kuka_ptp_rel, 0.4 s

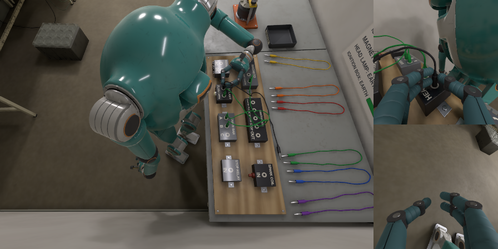R joints 22 -1 125 24 91 41 19, -128 -315 359, -67 7 -74, -38 82 43, 17, tips 0 -18 145, 12 16 146, -12 16 146. L joints -10 47 2 116 126 -84 -6, 199 194 857, -17 -97 -15, -98 18 -3, 8, tips 0 12 144, 12 -12 146, -12 -14 147. Torso joints 451. Base. Camera 314 -301 1580, -22 29 -93, 87 50 -5

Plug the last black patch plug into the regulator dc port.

R: PTP_REL {A1 -0.22, A2 0.24, A3 -0.19, A4 -0.61, A5 -0.22, A6 0.07, A7 0.43}
R: GRIP(16.7)
L: PTP_REL {A1 1.83, A2 3.79, A3 6.52, A4 2.85, A5 0.17, A6 -1.40, A7 -2.49}
L: GRIP(16.9)
L: SET_thumb({thumb_x 0.0, thumb_y 0.4, thumb_z -0.2})
L: SET_index({index_x 0.0, index_y -1.0, index_z 0.0})
